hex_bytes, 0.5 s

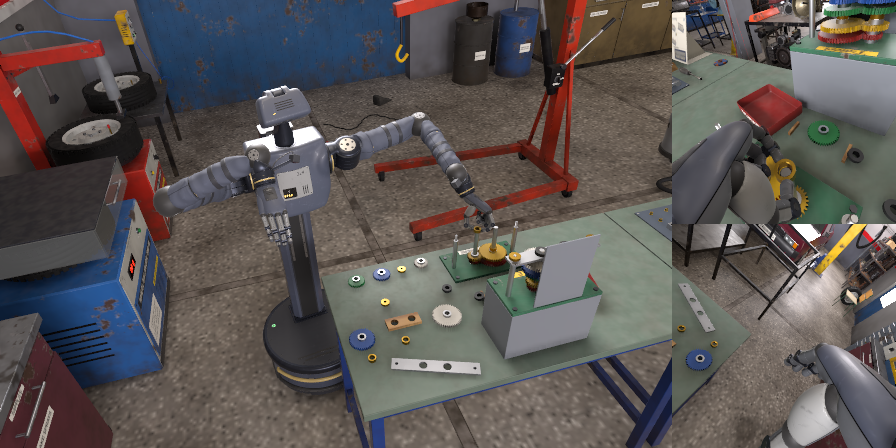R -231 819 1090, 0 100 0, 33 0 -94, 96, tips 15 -12 123, 21 106 124, 4 106 125, -13 107 122, -28 104 102. L 407 1071 1324, -18 89 -43, -92 0 39, 11, tips 18 -29 106, 17 -65 108, 6 -44 66, -10 -42 59, -21 -40 53. Base. Camera 1230, -5 60 80, 100 9 0

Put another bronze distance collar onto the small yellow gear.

8008008008008008000008008008008008008008008008008008008008008008007D17FB85C800800800EA5800800800800800800800800800800800800800800800800800800
